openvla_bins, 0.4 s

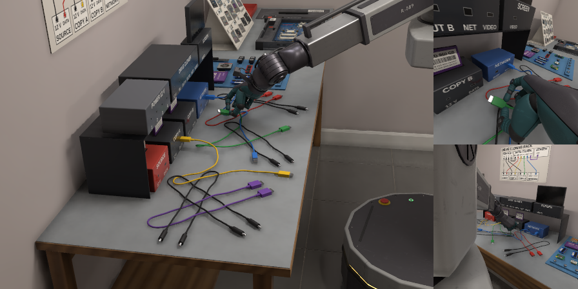R 39 -91 1779, -44 85 29, -16 -39 91, 0, tips 17 36 105, 24 60 104, 7 32 70, -8 29 64, -17 31 56. Base. Camera 777, -4 -89 -46

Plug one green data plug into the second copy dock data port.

98 134 135 130 177 153 0 128 130 126 128 126 127 128 128 128 128 128 128 128 128 128 128 128 128
